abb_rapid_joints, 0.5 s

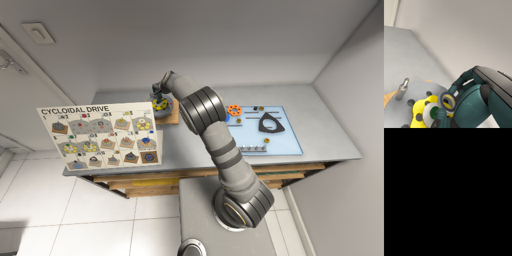R joints -36 41 -20 84 59 24 -40, 585 275 122, -2 25 -97, 93 37 7, 17, tips 14 19 91, 14 59 92, 5 37 57. Torso joints 531. Base. Head -6 57. Camera 10 152 691, 55 -6 -83, -10 -99 0
MoveAbsJ [-36.1,40.8,-19.6,83.5,59.3,24.3,-40.1], vmax, fine, tool0;
g_MoveTo 16.9;
Set_thumb [14.0,18.6,90.8];
Set_index [14.0,59.0,91.6];
Set_middle [5.1,37.1,56.7];
Set_torso [531.2];
Set_base [0.0,0.0,0.0];
Set_head [-5.9,56.6];

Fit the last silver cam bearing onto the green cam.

MoveAbsJ [-29.2,42.5,-11.2,84.9,67.6,21.1,-51.2], vmax, fine, tool0;
g_MoveTo 14.0;
Set_thumb [13.8,20.2,89.9];
Set_index [14.1,55.8,90.8];
Set_middle [5.1,37.1,56.8];
Set_base [0.1,-0.1,0.0];
